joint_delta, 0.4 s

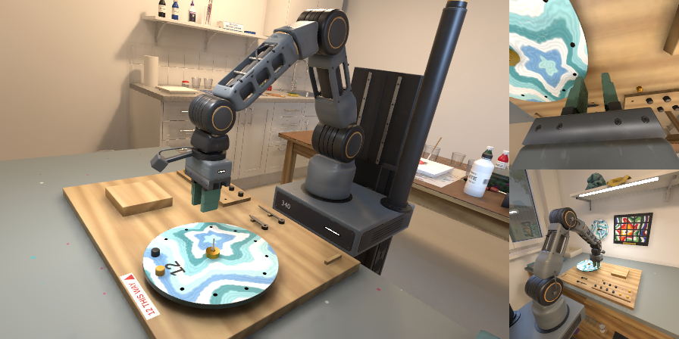R joints 0 24 105 0 50 0, 504 -1 87, 0 0 -100, -1 -100 0, 26. Torso joints 486. Base. Camera 858 517 393, -64 -69 -33, -75 65 12

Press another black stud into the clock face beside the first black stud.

R571373692498438430500 B500500500
